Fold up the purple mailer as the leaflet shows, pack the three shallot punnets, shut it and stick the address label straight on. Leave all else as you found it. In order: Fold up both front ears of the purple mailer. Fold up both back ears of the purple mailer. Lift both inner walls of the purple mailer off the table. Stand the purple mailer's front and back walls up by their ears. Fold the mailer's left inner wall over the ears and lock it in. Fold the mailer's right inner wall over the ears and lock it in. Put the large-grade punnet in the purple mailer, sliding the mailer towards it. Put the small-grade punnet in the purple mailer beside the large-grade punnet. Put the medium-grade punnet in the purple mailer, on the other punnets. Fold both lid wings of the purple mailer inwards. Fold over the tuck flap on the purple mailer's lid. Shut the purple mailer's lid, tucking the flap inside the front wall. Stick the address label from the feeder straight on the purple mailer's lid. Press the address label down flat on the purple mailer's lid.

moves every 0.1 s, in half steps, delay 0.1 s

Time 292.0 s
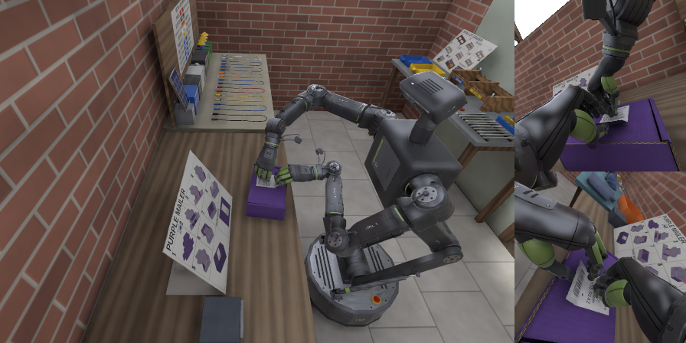C543 R518708461493600500475498403000t514543623i521551625m504550625r488551622l473553609e572653542 L530705456428570507568568528019t514472624i520438625m504438625r487437621l473436609e583712386

L503500501501500497500t501501501i501500501
L504498500498500489500t502500501e491492508
L507496500496500483500
L509494499498500482500t502498500
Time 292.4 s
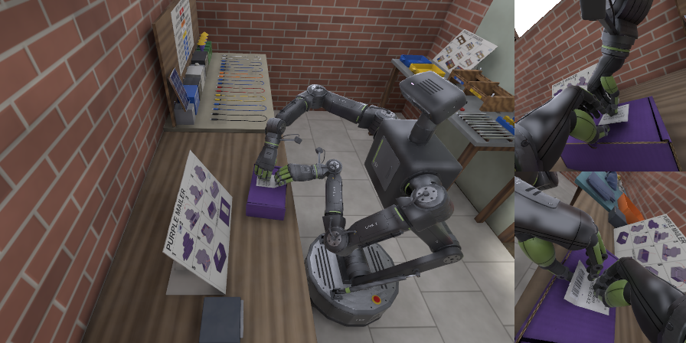C543 R518708461493600500475498403000t514543623i521551625m504550625r488551622l473553609e572653542 L530705456434574506573563527019t515472625i521437626m504438625r487437621l473435609e581711387

L513492499498500482500
L519492500499500484500t501498500
L521492499499502487500t500498500
L524488497500502488500t500498500
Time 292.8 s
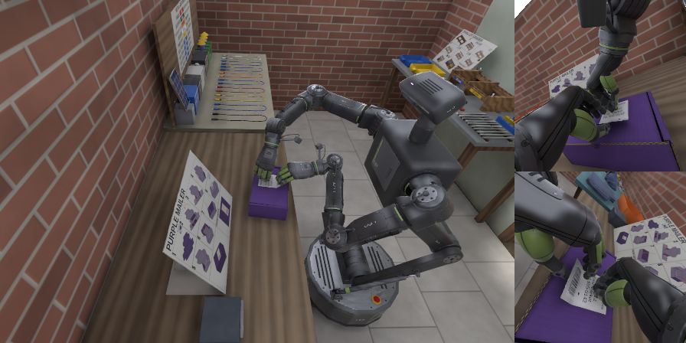C543 R518708461493600500475498403000t514544623i521552625m504550625r488551622l473553609e572653542 L533704455443582505580554526018t516470625i521438626m504438625r487437621l473435609e581711390

L528480496499500491500t499498499
L533468496500500496500t499498499e502500525
L533456488499502498500e522522534
L521462463496506498500e522522505
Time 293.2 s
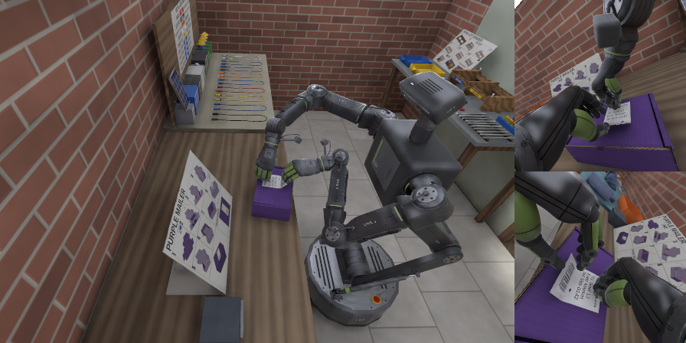C543 R518708461493600500475498403000t514544623i521552625m504550625r488551622l473553609e572653542 L540697454447584505582551525016t515468624i521438626m504438625r487437621l473435609e583713395

L504472436493512500500
L490480414489516502500
L484488401487520501500
L481488396487522501500t500501500
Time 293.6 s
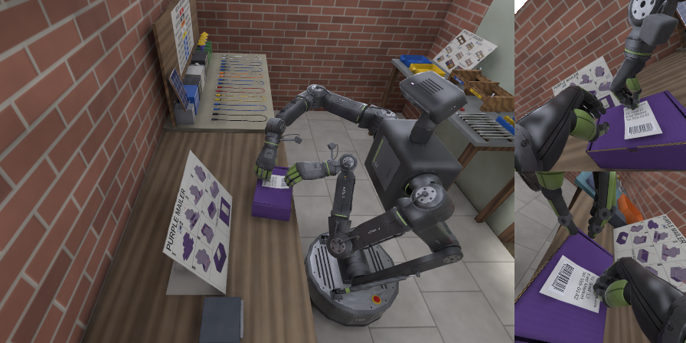C543 R518708461493600500475498403000t514544623i521552625m504550625r488551622l473553609e572653542 L539692437447585505585552511016t515468624i521438626m504438625r487437621l473435609e585714378

L481488393487522501500e528484370
L481488396487522501500e538474366
L483490404487520501500e548470379
L491494442e533480429
